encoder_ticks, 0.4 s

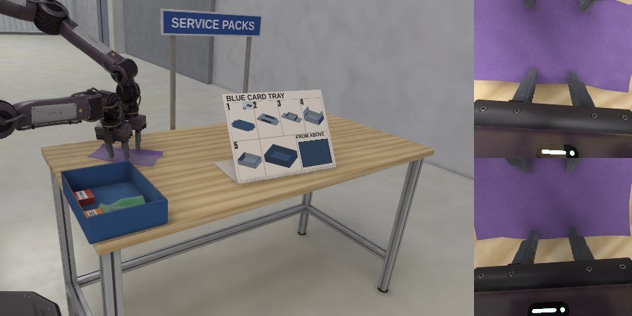R joints 10 -7 -25 77 -10 -74 -13, 505 19 27, 19 17 -97, 74 -67 3, 46. L joints 77 3 -126 46 -54 14 7, 570 90 26, 1 0 -100, -71 70 0, 46. Torso joints 864. Base. Camera 141 -1214 533, 54 76 -37, 83 -55 7
2167,1973,1769,2923,1936,1202,1899,46,2927,2079,616,2571,1437,2203,2133,46,864,0,0,2048

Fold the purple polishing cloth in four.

2169,1976,1768,2901,1938,1223,1898,46,2905,2061,608,2534,1447,2210,2125,46,864,0,0,2048
